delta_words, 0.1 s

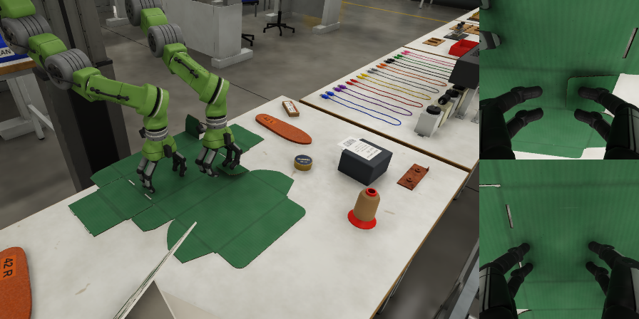R -210 646 767, 1 100 -1, 70 0 71, 91, tips 18 -53 147, 18 54 146, -18 53 146, -18 -53 147. L -41 640 796, 7 98 -19, 71 9 70, 49, tips 18 34 132, 18 -31 131, -18 -31 131, -18 31 130. Base. Camera 663, 2 60 80, 100 -3 0

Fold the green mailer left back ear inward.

R left 2 down 18 away 1 tipleft 1 open 6t500500500i500505501m500500500r500512502 L left 1 down 9 near 4 tipaway 0 close 1t500498498i500500500m500501500r500500500 B500500500
